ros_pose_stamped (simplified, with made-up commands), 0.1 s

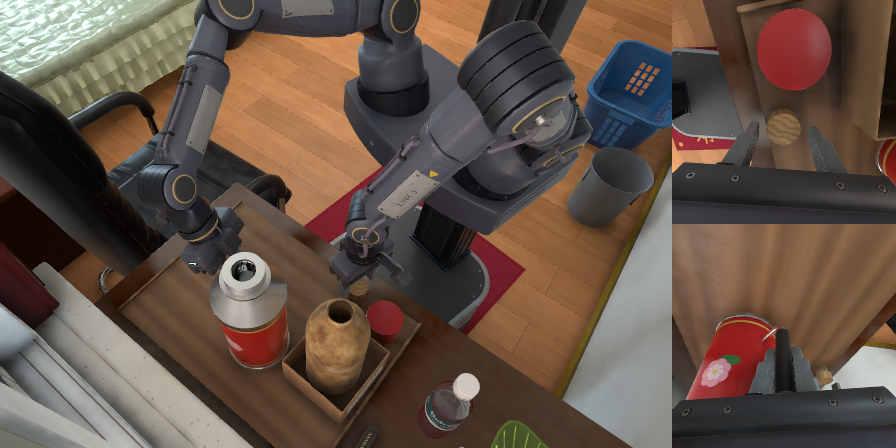R 568 13 111, -23 37 -90, -86 -52 0, 17. L 391 139 61, 0 0 -100, 100 -1 0, 57. Base. Camera 724 427 889, -38 -42 -82, -78 62 5
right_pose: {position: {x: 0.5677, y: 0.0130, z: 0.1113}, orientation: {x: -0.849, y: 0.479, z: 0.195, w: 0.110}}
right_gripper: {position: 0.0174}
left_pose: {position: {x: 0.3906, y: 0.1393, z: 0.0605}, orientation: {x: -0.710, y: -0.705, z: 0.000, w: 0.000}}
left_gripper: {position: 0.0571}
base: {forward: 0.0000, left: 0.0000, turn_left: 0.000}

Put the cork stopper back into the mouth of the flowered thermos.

right_pose: {position: {x: 0.5680, y: 0.0128, z: 0.1114}, orientation: {x: -0.848, y: 0.480, z: 0.195, w: 0.110}}
right_gripper: {position: 0.0000}
left_pose: {position: {x: 0.3903, y: 0.1399, z: 0.0459}, orientation: {x: -0.709, y: -0.705, z: -0.001, w: 0.000}}
base: {forward: 0.0000, left: 0.0001, turn_left: 0.000}
